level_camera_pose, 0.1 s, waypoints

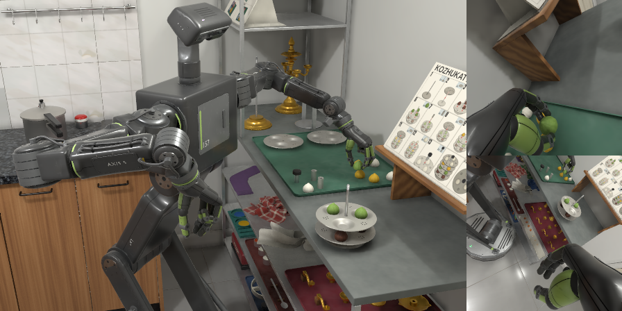R -96 577 998, -17 97 -15, 70 23 68, 18, tips 15 31 124, 23 63 126, 6 63 125, -10 40 66, -21 39 60. L 437 726 1713, 2 100 -2, -85 3 53, 26, tips 15 -26 124, 24 -67 125, 6 -68 124, -10 -40 59, -21 -39 53. Base. Camera 800, 0 37 93, 100 1 0
R476644500483597485570523568018t500500500i500500500m500500500r500500500l500500500 L609682678502600498415503553026t500500500i500500500m500500500r500500500l500500500 B500500500

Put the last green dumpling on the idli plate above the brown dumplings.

R476644499483597484569523568017t500501500i500500499 L611678683501600497425503566012t501493498i499504499m500504500r500499498l500500499
